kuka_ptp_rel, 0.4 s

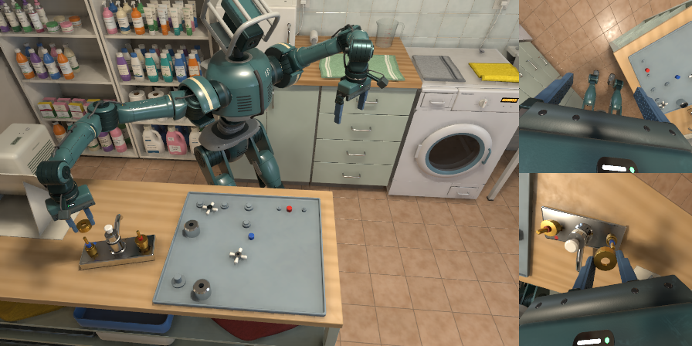R joints 61 109 -62 65 98 -95 -34, 191 -739 1026, 0 1 -100, -14 -99 -1, 38. L joints 122 18 -96 69 -63 104 -127, 494 86 1192, 0 0 -100, 0 -100 0, 110. Torso joints 384. Base. Camera 1053 -779 1837, -56 48 -68, 66 75 -2

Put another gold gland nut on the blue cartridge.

R: PTP_REL {A1 0.42, A2 -0.62, A3 -4.61, A4 -2.48, A5 1.51, A6 3.66, A7 -2.37}
R: GRIP(22.7)
L: PTP_REL {A1 0.03, A2 0.03, A3 0.01, A4 0.08, A5 0.01, A6 -0.01, A7 0.05}
